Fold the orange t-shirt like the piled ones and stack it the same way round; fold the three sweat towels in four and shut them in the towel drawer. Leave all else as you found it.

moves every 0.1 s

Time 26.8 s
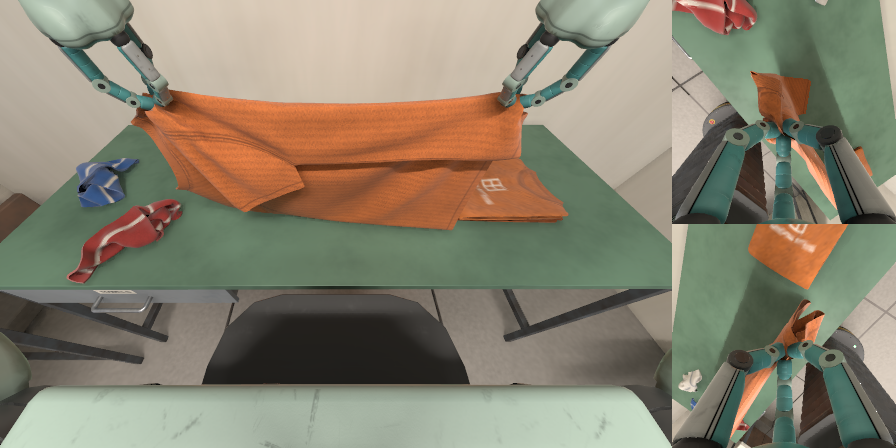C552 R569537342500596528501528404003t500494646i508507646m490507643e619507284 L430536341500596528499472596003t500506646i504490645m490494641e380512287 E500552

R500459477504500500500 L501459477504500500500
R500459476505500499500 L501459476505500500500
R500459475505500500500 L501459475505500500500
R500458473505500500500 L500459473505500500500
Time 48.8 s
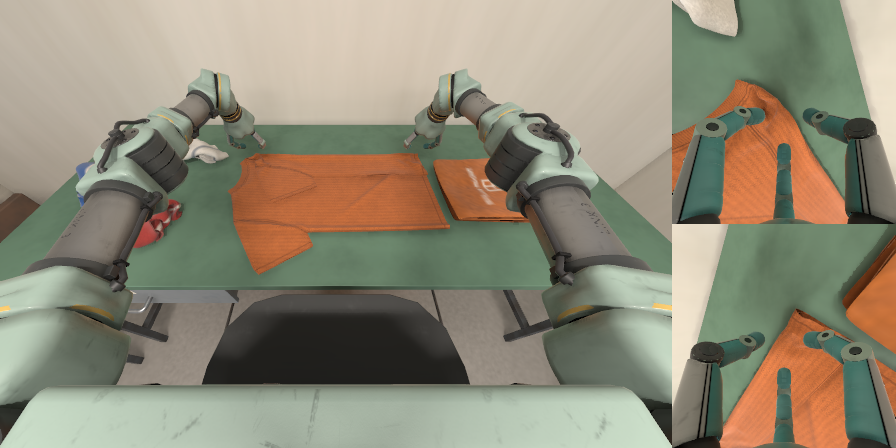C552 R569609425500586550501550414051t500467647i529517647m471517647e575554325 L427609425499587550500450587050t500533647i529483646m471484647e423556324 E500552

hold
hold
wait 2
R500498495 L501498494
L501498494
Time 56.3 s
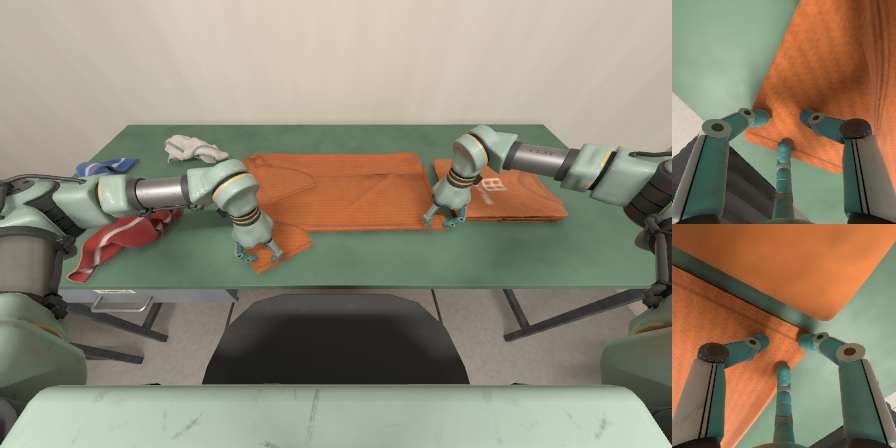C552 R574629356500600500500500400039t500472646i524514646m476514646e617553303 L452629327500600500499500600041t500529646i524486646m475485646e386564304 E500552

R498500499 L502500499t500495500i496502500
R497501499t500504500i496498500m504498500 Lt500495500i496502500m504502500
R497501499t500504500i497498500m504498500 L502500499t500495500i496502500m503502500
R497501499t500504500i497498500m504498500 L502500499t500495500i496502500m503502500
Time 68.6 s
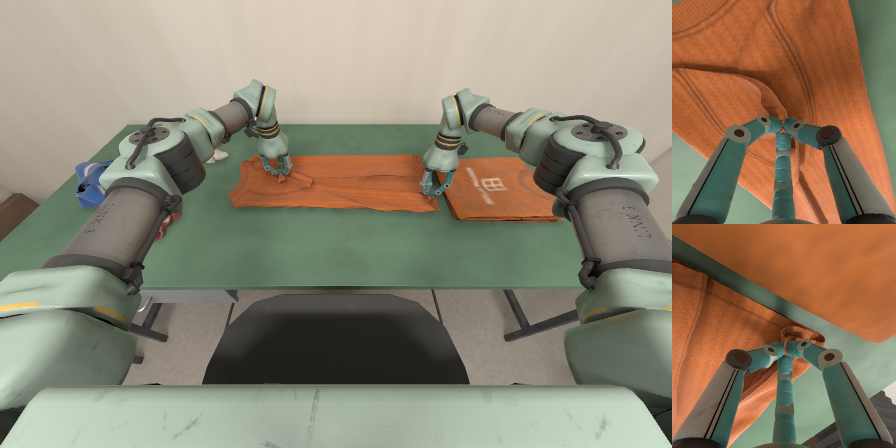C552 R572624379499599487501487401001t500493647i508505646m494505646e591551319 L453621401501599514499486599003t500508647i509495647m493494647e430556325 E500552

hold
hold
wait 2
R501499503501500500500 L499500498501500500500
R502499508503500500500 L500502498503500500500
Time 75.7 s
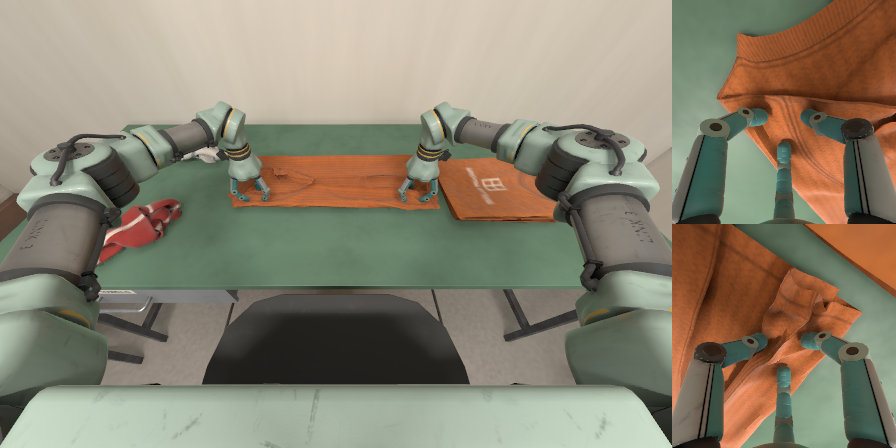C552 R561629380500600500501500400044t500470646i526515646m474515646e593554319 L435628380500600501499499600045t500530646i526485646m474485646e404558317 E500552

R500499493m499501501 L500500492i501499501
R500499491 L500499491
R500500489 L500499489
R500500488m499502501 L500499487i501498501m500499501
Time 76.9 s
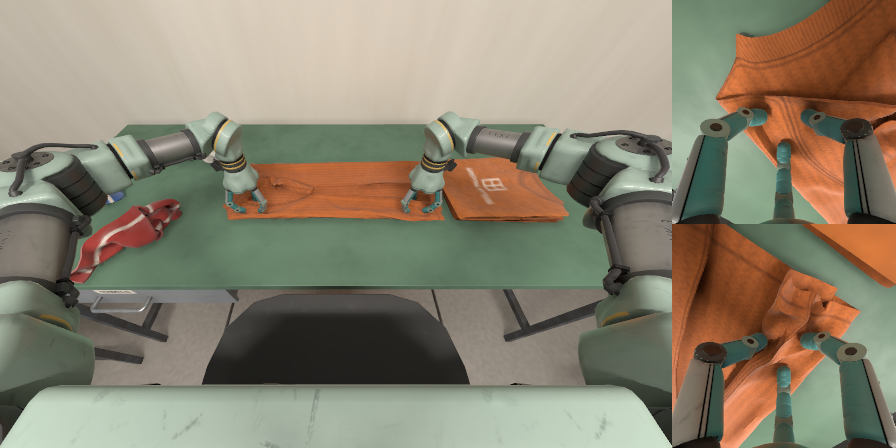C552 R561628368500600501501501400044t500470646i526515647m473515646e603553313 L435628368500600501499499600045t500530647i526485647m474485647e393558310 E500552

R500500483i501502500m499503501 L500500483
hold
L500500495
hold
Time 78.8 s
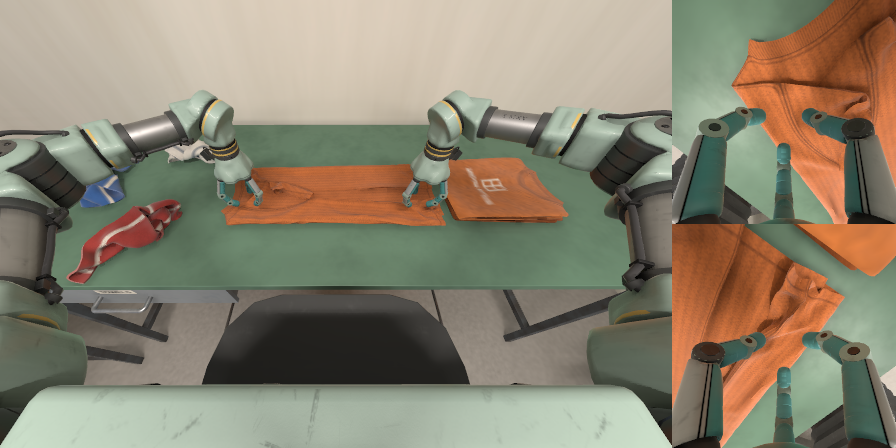C552 R557615364500600500504500400048t500468646i528516647m472516647e604545312 L435616365500600501496499600048t500532647i527484647m472484647e391552309 E500552

R461481493500495500500 L499480510502495500500
R453481493500495500500 L499480512501495500500
R447481492500495500500 L499481514502495500500
R441482491500495500500 L499481516502495500500
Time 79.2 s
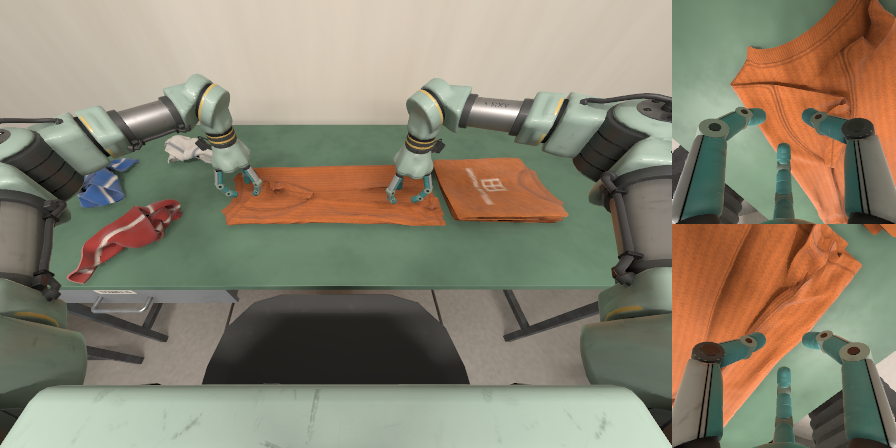C552 R543610362500600500510500400048t500468646i528516647m472516647e596541317 L435609369500600503490497599048t500532647i527484647m472484647e393548310 E500552

R436482490500495500500 L499482517502495501500
R432483490500495500500 L499482518502495501500
R430483489500495500500 L499482518502495501500
R429484489500495500500 L499483519502495500500
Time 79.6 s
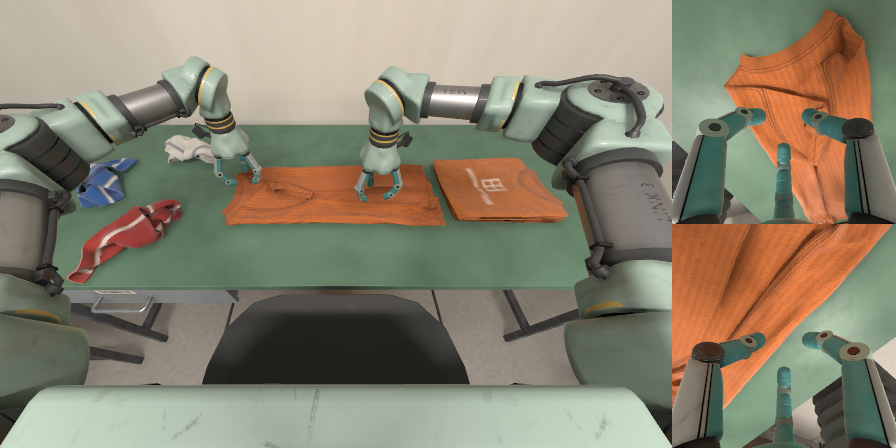C552 R522604359501600500515500401048t500468646i528516647m472516647e581538322 L434604375499600505484495599048t500532647i527484647m472484647e397545313 E500552

R428484489500495500500 L499484519502495500500
R429485489500495500500 L499484518502495500500
R430486489500495501500 L499485518502495501500
R433486489500495501500 L500486517502495501500
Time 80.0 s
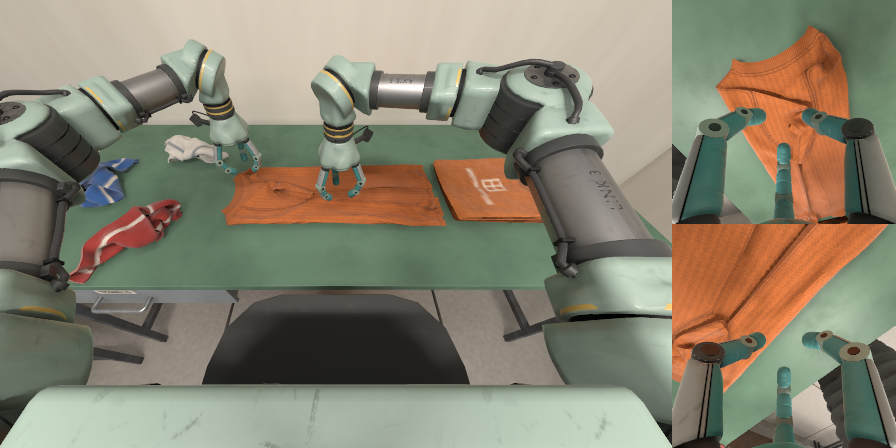C552 R498600356501600500521500402048t500468646i528516647m472516647e561535326 L434599382499600507479493597048t500532647i527484647m472484647e401542315 E500552

R437487489500495501500 L500487516502495501500
R442488490501495500500 L500487515502495500500
R448490491501495500500 L500488513502495500500
R455491492500495500500 L500490511502496500500
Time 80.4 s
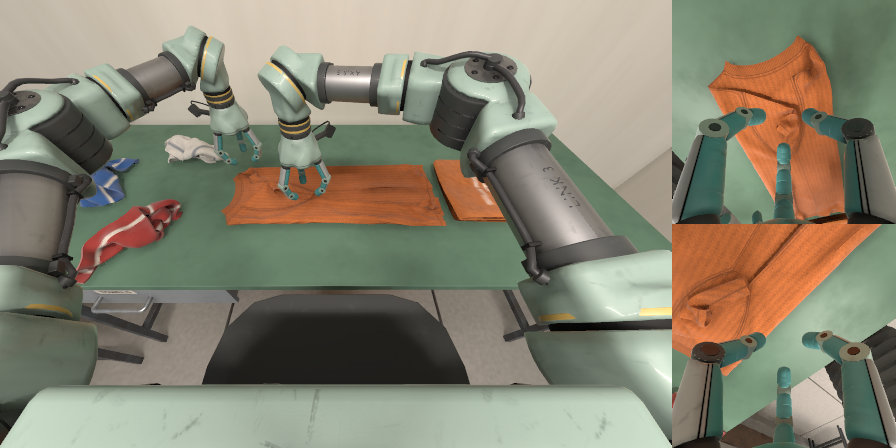C552 R478596353501600500526500404048t500468646i528516647m472516647e543533325 L434596387498600508473491596048t500532647i527484647m472484647e406540317 E500552

R464492493500495501500 L501491509502496501500
R473493495500496501500 L501493506502496501500
R485495497
hold
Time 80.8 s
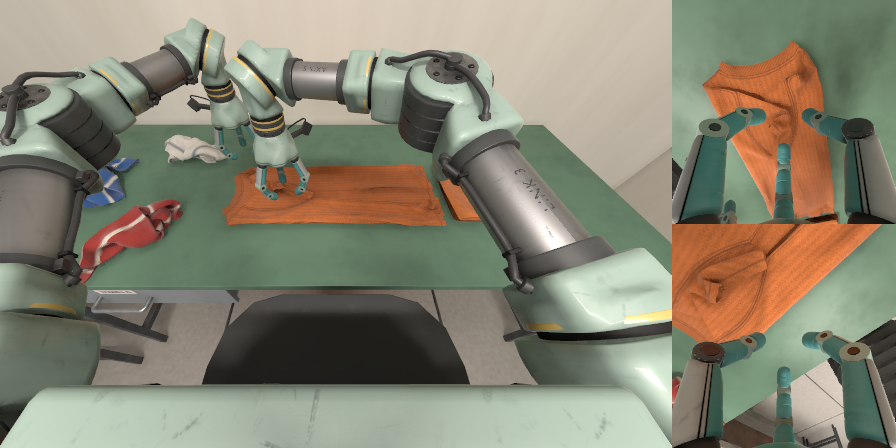C552 R468594352501600500531500405048t500468646i528516647m472516647e532532323 L434594390497599510469490595048t500532647i527484647m472484647e409539318 E500552

R499498498
L501498499
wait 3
R502499499
R503499499 L502498499
hold
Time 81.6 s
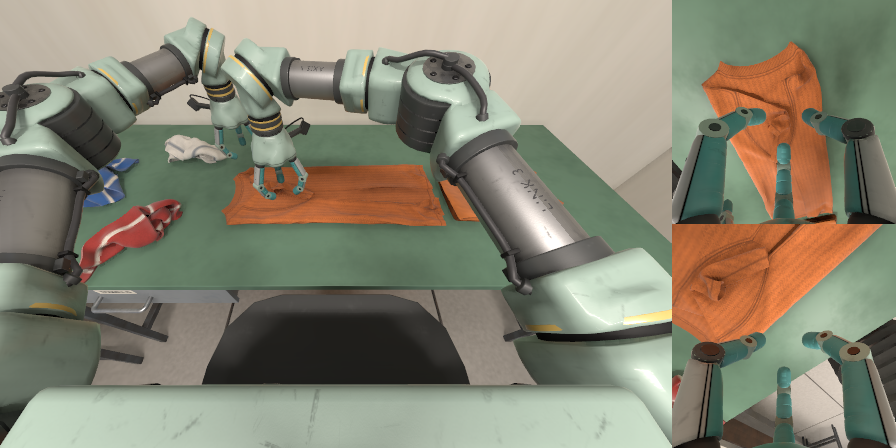C552 R467594352500600500531500405048t500468646i528516647m472516647e532532323 L434593391497599510469489594048t500532647i527484647m472484647e409539319 E500552

hold
hold
hold
R501500499 L501500498
R501506499e497512500 L501506498e505510503
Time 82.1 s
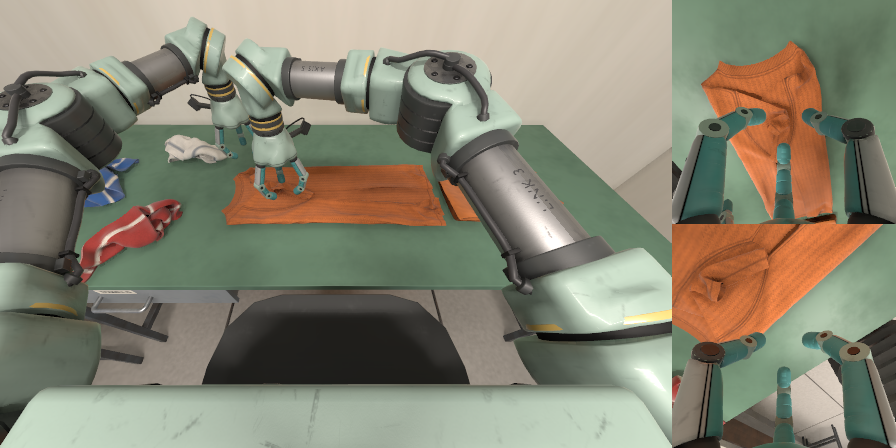C552 R468594352500600500531500405048t500468646i528516647m472516647e532532323 L434594391497599510469489594048t500532647i527484647m472484647e410539319 E500552

R501515499e497521500 L501515499e505519503
R501524498e498528500 L501524499e505527503
R501529499e498531500 L501529499e505530503
R501530499e498532500 L501530498e504531502
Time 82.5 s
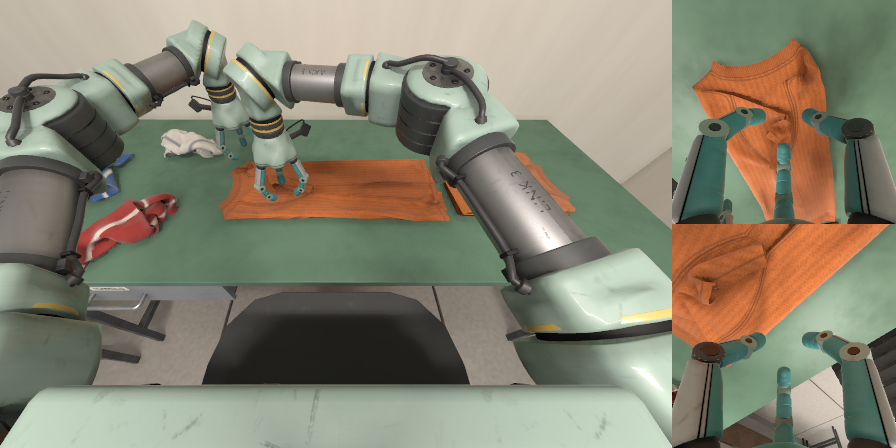C552 R468595352500600500531500405048t500468646i528516647m472516647e532532323 L434595391497599510469489594048t500532647i527484647m472484647e410539319 E500552

R501527498e498531500 L501527498e504530502
R501519498e497525499 L501519498e505525502
L501509498
hold
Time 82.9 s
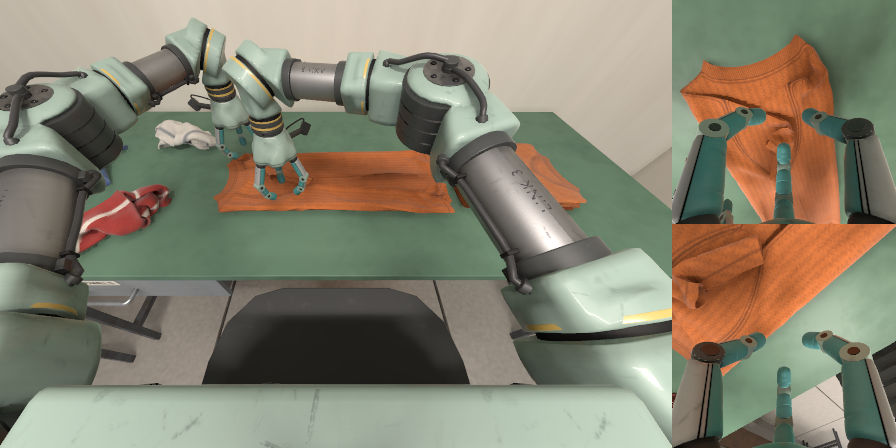C552 R468594352500600500531500405048t500468646i528516647m472516647e532533323 L434593391497599510469489594048t500532647i527484647m472484647e410539319 E500552

hold
hold
hold
hold
B501496497
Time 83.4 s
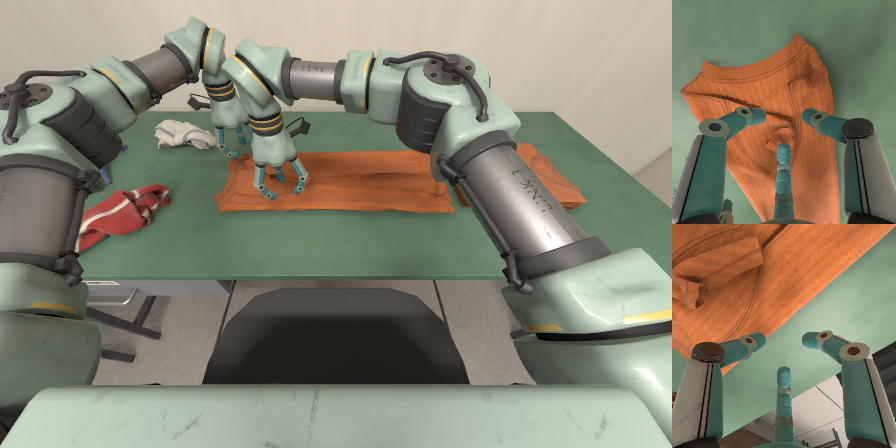C552 R468594352500600500531500405048t500468646i528516647m472516647e532533323 L434593391497599510469489594048t500532647i527484647m472484647e410539319 E500552

B502486492
B504474485
B506464479
B507454473
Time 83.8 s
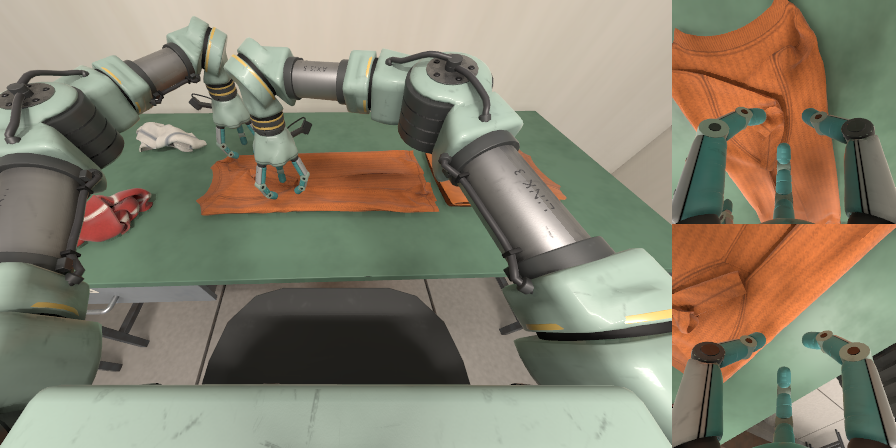C552 R469594352501600500531500405048t500468646i528516647m472516647e535533324 L435593391497599510469489594048t500532647i527484647m472484647e412539319 E500552

R503499499 B508446468
B509440465
B509437463
B509435462
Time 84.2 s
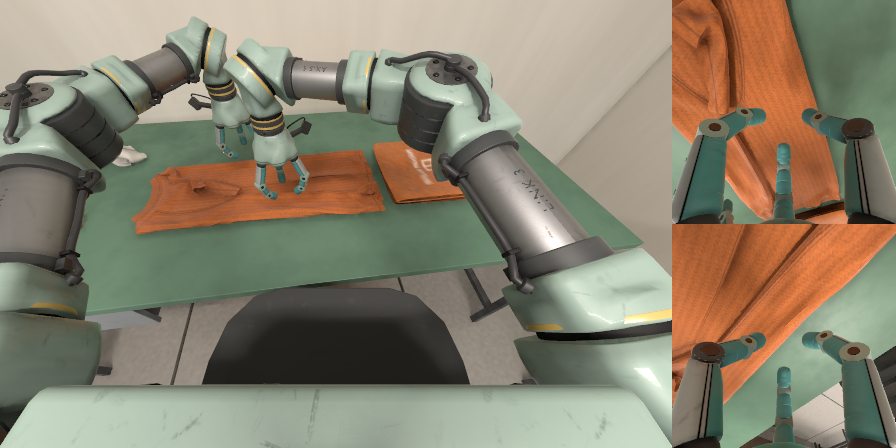C552 R468594352500600500531500405048t500468646i528516647m472516647e533533323 L434593391497599510469489594048t500532647i527484647m472484647e410539319 E500552

B509436462
B509438463
B508443466
B507450471
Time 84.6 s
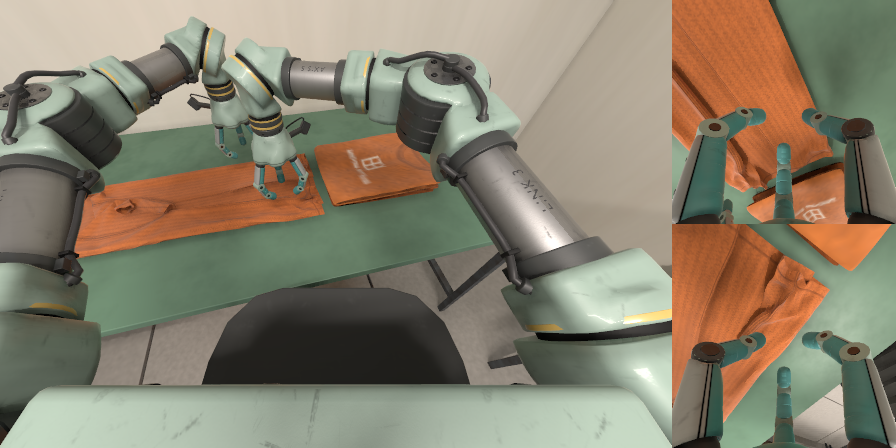C552 R467594352500600500531500405048t500468646i528516647m472516647e531533322 L433593391497599510469489594048t500532647i527484647m472484647e409539318 E500552

B506459476
B505469481
B503480488
B501491495
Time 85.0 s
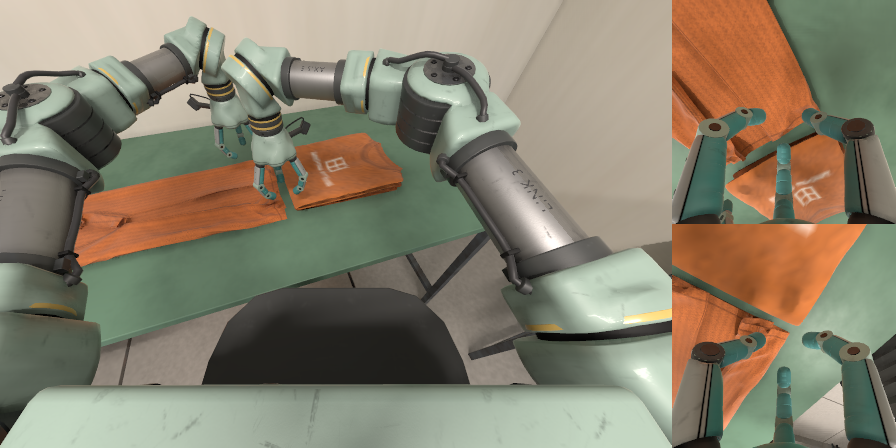C552 R467594352500600500531500405048t500468646i528516647m472516647e530533323 L433593391496599510469489594048t500532647i527484647m472484647e408539318 E500552

hold
hold
hold
hold
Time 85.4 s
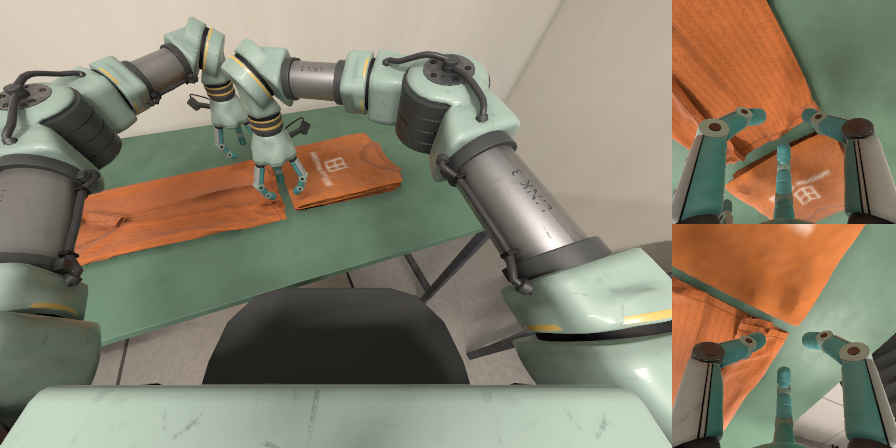C552 R468594352501600500531500405048t500468646i528516647m472516647e532533323 L434593391497599510469489594048t500532647i527484647m472484647e410539319 E500552

hold
hold
hold
hold
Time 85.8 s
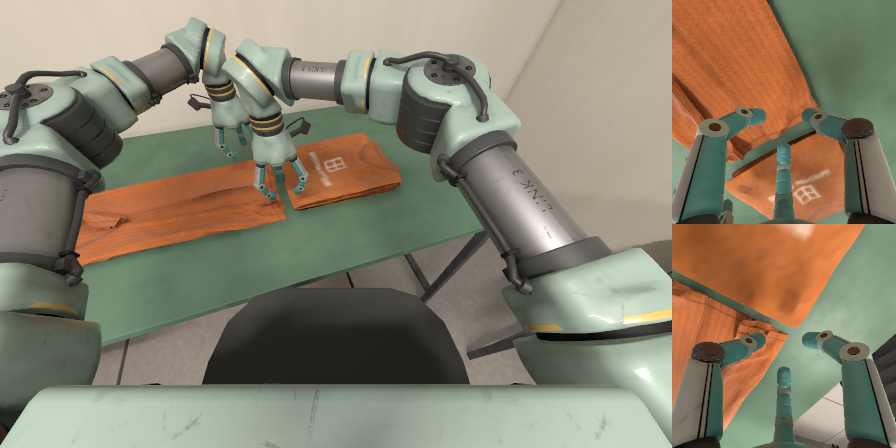C552 R468594352500600500531500405048t500468646i528516647m472516647e532533323 L434593391497599510469489594048t500532647i527484647m472484647e409539319 E500552

R495502498t500501500i497498499m503498499 L503503501499500500500t500499500m501501500
R490507498t500505499i492495498m508496498 L506508504498500500500
R483512498t500502500i497498499m503498499 L509514507497500499500
R479514498t500500501i502501501m498501501 L510518509497500499500
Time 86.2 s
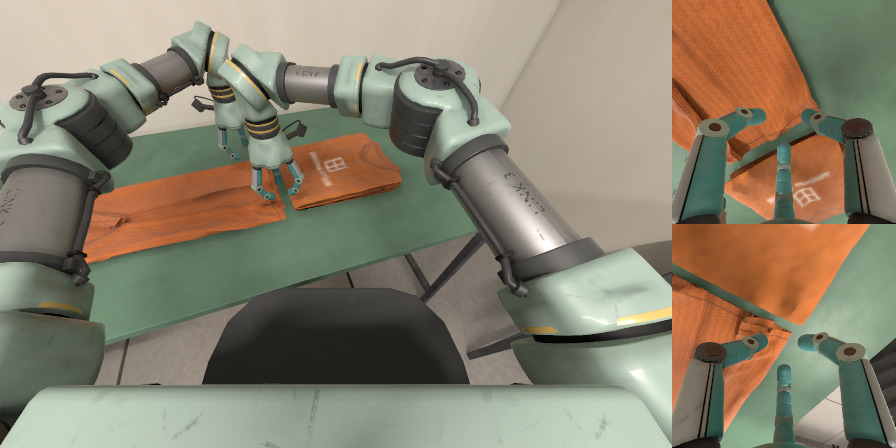C552 R465596352500600500531500405038t500471646i523513646m477513645e529535322 L435596392497600508469491595047t500531647i527484647m473484647e413540320 E500552

R476516498t500498501 L510520510497500499500
R477517498 L510520510
R481517498501499501500i501501500 L509520508498500499500
R486517498 L507518506498500499500
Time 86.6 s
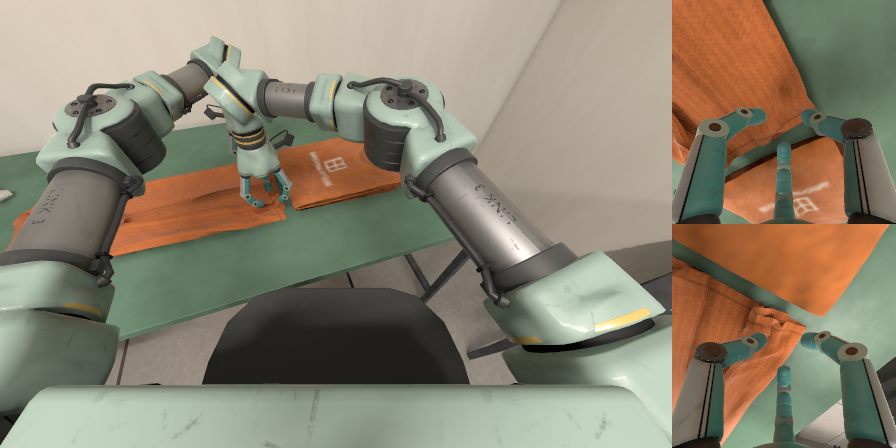C552 R457602352500600500531500405045t500469647i526515647m474515647e520539320 L438603396499600505469495595047t500531647i527484647m473485647e422545324 E500552

R492517498 L504517503
R497516498 L502516500499499500500
R500516498500500500500 L501515499
R501516498 L501514498
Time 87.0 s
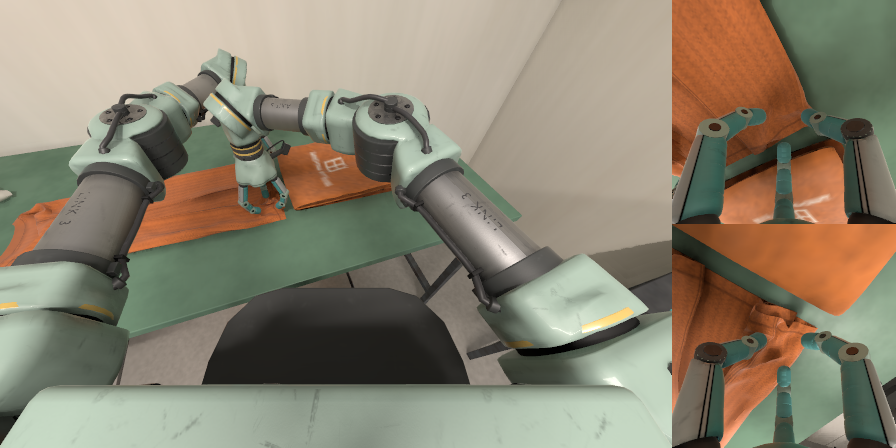C552 R455608351500600500532500405045t500469647i527515647m474515647e518543320 L439609397499600503468497595047t500531647i527484647m473485647e428548325 E500552

R501516499 L501513498
R501515499 L501511498
R501512499 L501509497
R502509499 L501508497
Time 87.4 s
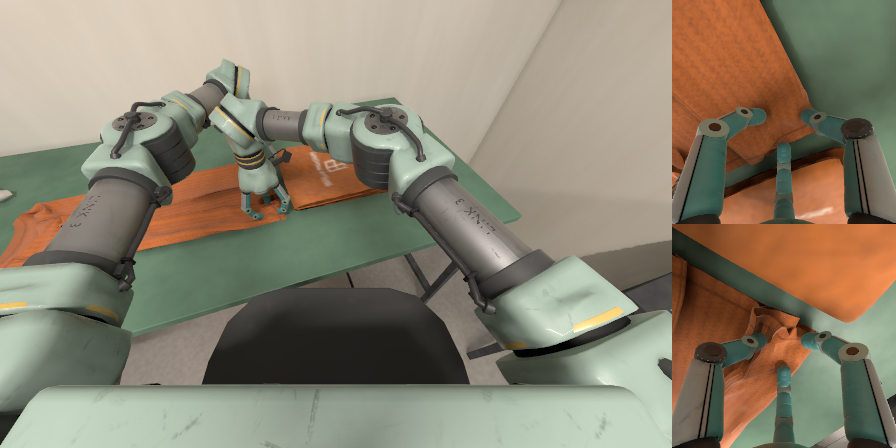C552 R455613352500600500532500405045t500469647i527515647m474515647e517546320 L439613398499600503468497595047t500531647i527484647m473485647e429551325 E500552

R502505498
Li499501500
hold
R501501499
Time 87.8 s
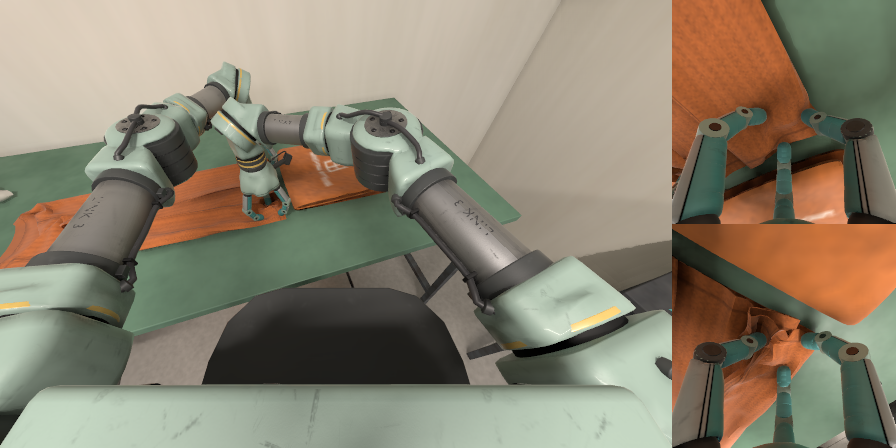C552 R455614352500600501532501405045t500469647i527515647m474515647e517547320 L439614398499600503468497595046t500531647i527485647m473485646e429552326 E500552

Rm499501500
hold
Rt500505500i496497500m504498500 Lt500494500i495503500m504502501
R501501499 Lm504502500
Rt500505500i496497500m504498500 L501502497t500494500i495503500m504502500
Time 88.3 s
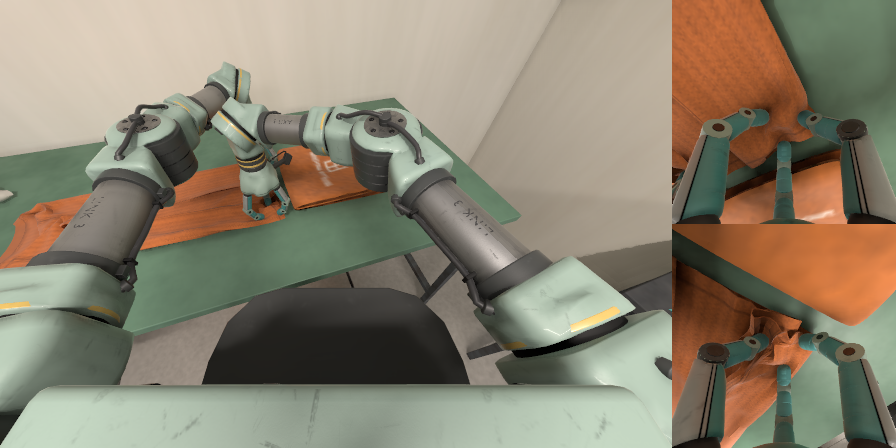C552 R454614352500600501532501405039t500472647i524513647m476514647e517547320 L439614398500600503468497595039t500526647i524486647m475486647e429552326 E500552

R501501500t500506500i495498500m505497500 L501502496t500494500i495503500m505502500
R501501500i495498500 Lt500494500i495503500m504502500
R500501500t500506500i495498500m505497500 L500502496t500494499i495502499m504502500
R500501500t500506500i495497500m505497500 Lt500494499i494502499m504502500
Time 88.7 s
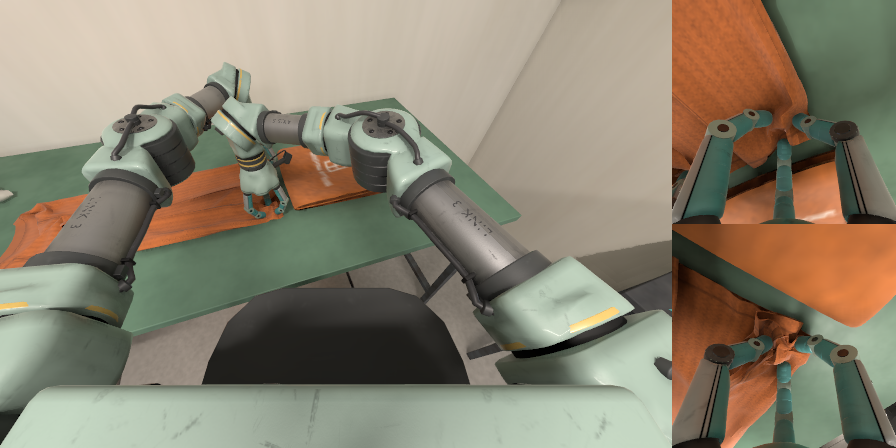C552 R454614353500600501532501405028t500477647i518511647m481511647e517547320 L439614398499600503468497595029t500519647i521489647m479488646e428552326 E500552

R500501500t500506500i495497500m505497500 L501502496t500494500i494502500m504502500
R501501500i495497500m505497500 Li495502500m504502500
R501502500t500500499i495497499m505497499 L501502496t500495500i495502500m504502500
R501502500i495496499m506497499 L501502496t500494499i494503499m505502500
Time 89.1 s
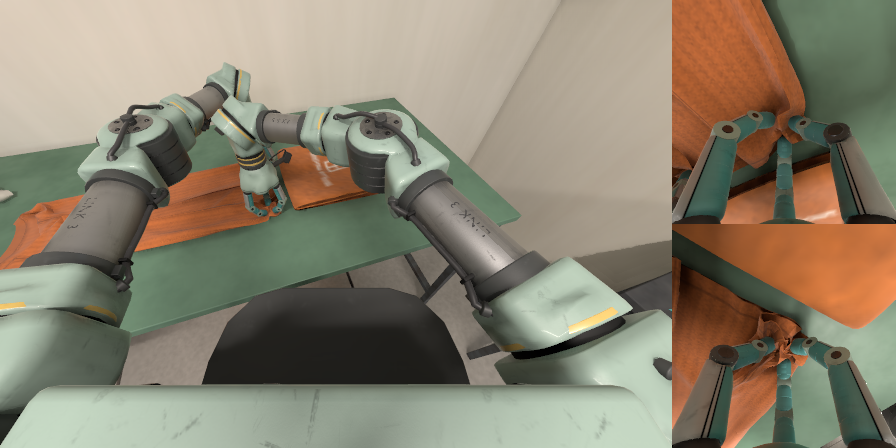C552 R454614354500600501532501405019t500480647i513508647m485508647e516548320 L439614397499600503468496595020t500514647i518491647m482490647e427552326 E500552

R500502500i495497500m505497500 Lt500494499
R500501501i496497500m505497500 Lt500494499i499500499m505502500
Ri495497500m505497500 L501502497t500495500m505502500
Ri494496499m506497499 Lt500495500m505502500
